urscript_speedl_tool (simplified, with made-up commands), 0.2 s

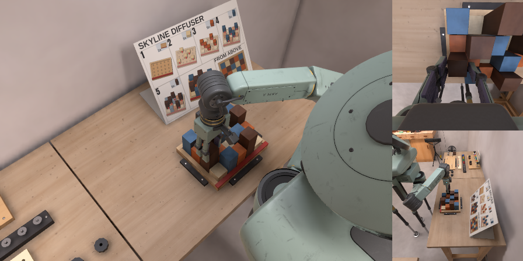R 39 767 490, 0 100 0, 73 0 68, 47. Base. Camera 1749, 0 81 59, 100 0 0

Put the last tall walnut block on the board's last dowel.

speedl(in_tool([-0.002, -0.002, -0.127, 0.00, 0.00, 0.00]), a=5)
rq_move(86)
set_base([0.000, 0.000, 0.00])
